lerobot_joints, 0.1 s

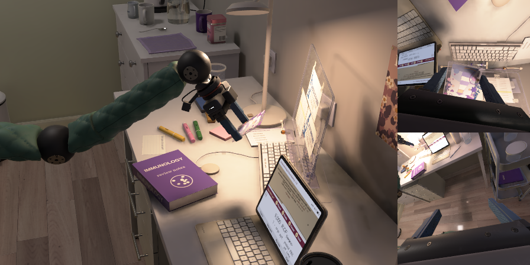R joints 3 58 45 132 -83 96 15, 508 -515 238, 61 45 -65, 39 -89 -25, 110. L joints 71 18 -22 63 32 -90 -5, 1116 309 201, 60 -9 -80, 26 96 9, 76. Torso joints 421. Camera 1032 -911 860, -2 87 -48, 100 2 0
{"right_j1.pos": 3.2, "right_j2.pos": 57.7, "right_j3.pos": 44.6, "right_j4.pos": 131.6, "right_j5.pos": -82.9, "right_j6.pos": 96.4, "right_j7.pos": 15.1, "right_grip.pos": 100, "left_j1.pos": 71.2, "left_j2.pos": 18.1, "left_j3.pos": -21.6, "left_j4.pos": 62.6, "left_j5.pos": 31.6, "left_j6.pos": -89.9, "left_j7.pos": -5.3, "left_grip.pos": 70, "t1.pos": 420.5}

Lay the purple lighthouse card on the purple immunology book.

{"right_j1.pos": 3.2, "right_j2.pos": 57.6, "right_j3.pos": 44.6, "right_j4.pos": 131.6, "right_j5.pos": -83.0, "right_j6.pos": 96.4, "right_j7.pos": 15.1, "right_grip.pos": 100, "left_j1.pos": 70.9, "left_j2.pos": 20.3, "left_j3.pos": -23.3, "left_j4.pos": 65.3, "left_j5.pos": 35.6, "left_j6.pos": -98.1, "left_j7.pos": -10.2, "left_grip.pos": 67, "t1.pos": 421.3}
